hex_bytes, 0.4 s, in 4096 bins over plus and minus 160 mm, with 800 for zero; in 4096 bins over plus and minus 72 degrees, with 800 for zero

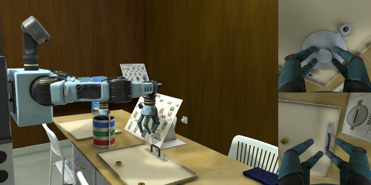R 56 394 1261, 0 100 0, 81 0 58, 52, tips 19 -34 131, 19 34 131, -19 12 132, -19 -12 132. L -232 501 1647, 0 100 0, 42 0 91, 40, tips 19 28 131, 19 -28 131, -19 -28 131, -19 28 131. Base. Camera 524, 0 16 99, 100 -1 0

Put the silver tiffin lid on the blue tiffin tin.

72487A94180280685689B8008008008008008008008008008008008007FC7FE7FF800800800A43800800800800800800800800800800800800800800800
